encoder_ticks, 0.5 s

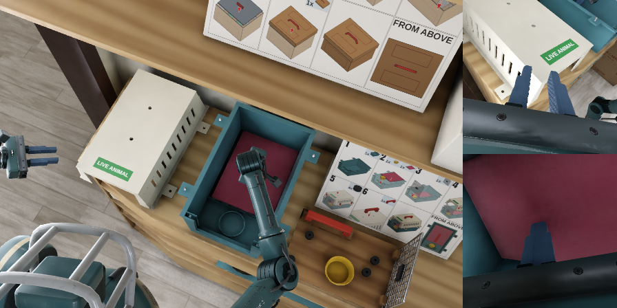R joints 58 19 -54 72 41 -87 -52, 613 -135 916, 31 -1 -95, -95 -2 -31, 0. L joints -7 36 48 114 -82 96 -48, 367 394 1061, 58 -67 -46, -76 -65 0, 24. Torso joints 444. Base. Camera 85 -285 2248, 38 17 -91, 40 -92 0
2706,2259,1435,2866,2514,1059,1458,0,1963,2461,2593,3341,1115,3137,1505,24,444,0,0,2048

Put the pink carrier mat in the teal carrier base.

2696,2257,1432,2859,2508,1074,1457,0,1963,2461,2593,3341,1115,3137,1505,24,444,0,0,2048
